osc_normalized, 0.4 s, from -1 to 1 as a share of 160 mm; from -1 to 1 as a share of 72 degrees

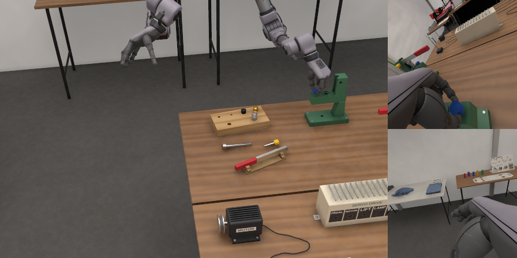R 722 -308 497, 69 -13 -71, -27 -96 -9, 96, tips 15 -12 123, 26 105 124, 5 106 125, -16 106 122, -40 102 103. L 534 448 175, -1 1 -100, -85 -53 0, 8, tips 14 -31 124, 22 -64 125, 5 -44 71, -11 -40 63, -27 -37 57. Base. Camera 2187 -235 1330, -78 6 -62, 11 99 -4

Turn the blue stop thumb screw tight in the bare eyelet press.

[0.000, 0.000, 0.000, 0.000, 0.000, 0.000, -1.00, 0.000, 0.000, 0.000, 0.000, 0.000, 0.000, 0.000, 0.000, 0.000, 0.000, 0.000, 0.000, 0.000, 0.000, 0.000, 0.021, 0.001, -0.002, -0.001, 0.001, -0.697, 1.00, 0.000, 0.000, 0.000, 0.000, 0.000, 0.000, 0.000, 0.000, -0.019, 0.000, -0.003, -0.019, 0.000, 0.000, -0.008, 0.000, 0.000, 0.000]
